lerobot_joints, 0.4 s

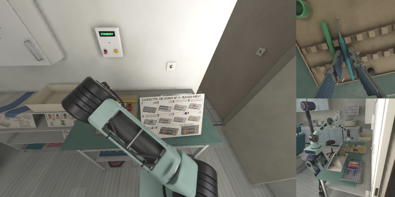R joints -63 53 -31 84 32 52 22, 451 392 35, 0 0 -100, 0 -100 0, 16. Torso joints 422. Base. Camera 2 132 683, 72 -3 -69, -4 -100 0
{"j1.pos": -62.9, "j2.pos": 53.4, "j3.pos": -31.3, "j4.pos": 83.7, "j5.pos": 32.3, "j6.pos": 51.9, "j7.pos": 21.8, "grip.pos": 12, "t1.pos": 421.6, "forward.pos": 0.0, "left.pos": 0.0, "turn_left.pos": 0.0}

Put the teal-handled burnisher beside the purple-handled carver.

{"j1.pos": -63.2, "j2.pos": 53.6, "j3.pos": -31.6, "j4.pos": 83.3, "j5.pos": 32.0, "j6.pos": 52.5, "j7.pos": 22.3, "grip.pos": 5, "t1.pos": 421.6, "forward.pos": 0.0, "left.pos": 0.1, "turn_left.pos": 0.0}
